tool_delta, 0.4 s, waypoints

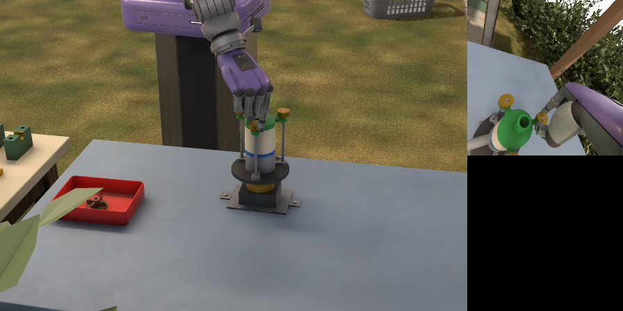R 30 562 1188, 0 100 0, 55 0 -83, 1, tips 16 32 121, 15 64 122, 7 32 70, -8 29 65, -17 31 57. Base. Camera 1561, -1 47 88, 100 2 0

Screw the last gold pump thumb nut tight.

R500500499500500522499t503530485i506468487m500500500r500500499l500499501 B500500500
